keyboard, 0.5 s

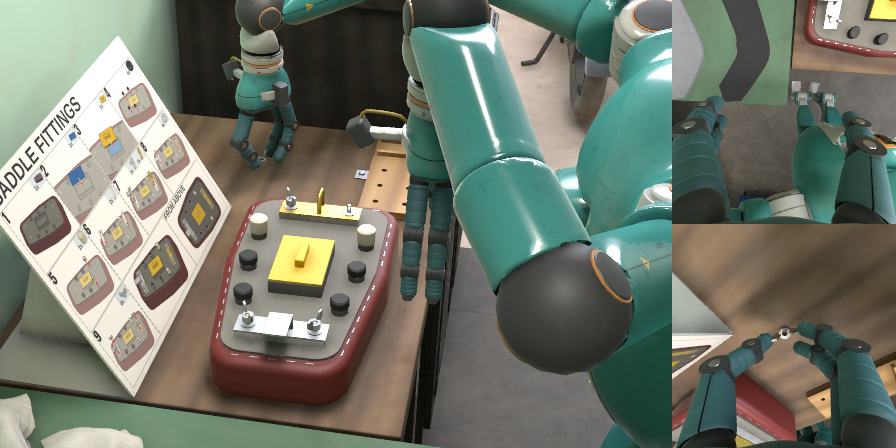R -99 856 1457, -1 100 1, 68 0 73, 24, tips 0 -21 145, 12 22 147, -12 18 146. L 99 621 896, 0 100 0, 18 0 98, 126, tips 0 75 145, 12 -74 147, -12 -74 147. Base. Camera 912, 1 56 83, 100 -1 0

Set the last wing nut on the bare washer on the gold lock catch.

R> d64 r79 s93 e13 l1 x15
